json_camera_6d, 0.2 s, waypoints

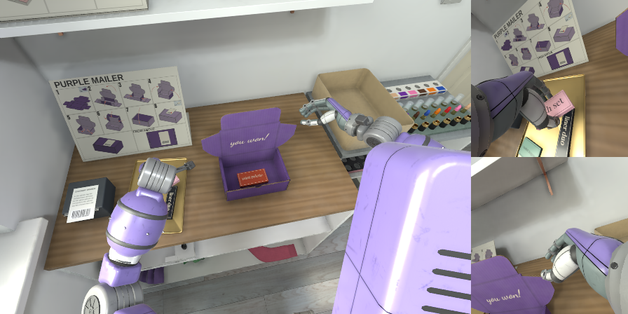R 220 -130 739, -84 16 52, 9 -90 42, 26, tips 15 27 125, 21 67 126, 4 68 125, -13 67 121. L -230 78 739, 0 57 82, 61 65 -45, 41, tips 16 -18 125, 21 -74 125, 4 -74 125, -13 -73 122. Base. Camera 1548, 0 -57 -82
{"right": {"position": [0.220, -0.130, 0.739], "rotation": [-0.537, -0.401, -0.742, 0.091, -0.902, 0.422], "gripper": 0.026, "thumb": [0.015, 0.027, 0.125], "index": [0.021, 0.067, 0.126], "middle": [0.004, 0.068, 0.125], "ring": [-0.013, 0.067, 0.121]}, "left": {"position": [-0.230, 0.078, 0.739], "rotation": [0.791, -0.503, 0.350, 0.612, 0.651, -0.449], "gripper": 0.041, "thumb": [0.016, -0.018, 0.125], "index": [0.021, -0.074, 0.125], "middle": [0.004, -0.074, 0.125], "ring": [-0.013, -0.073, 0.122]}, "base": [0.000, 0.000, 0.000]}

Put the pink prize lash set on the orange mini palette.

{"right": {"position": [0.221, -0.130, 0.739], "rotation": [-0.537, -0.401, -0.742, 0.091, -0.902, 0.422], "gripper": 0.026, "thumb": [0.015, 0.027, 0.125], "index": [0.021, 0.068, 0.126], "middle": [0.004, 0.068, 0.125], "ring": [-0.012, 0.068, 0.121]}, "left": {"position": [-0.179, 0.063, 0.734], "rotation": [0.798, -0.496, 0.344, 0.603, 0.655, -0.455], "gripper": 0.027, "thumb": [0.016, -0.030, 0.123], "index": [0.021, -0.068, 0.124], "middle": [0.004, -0.070, 0.125], "ring": [-0.012, -0.071, 0.121]}, "base": [0.000, 0.000, 0.000]}
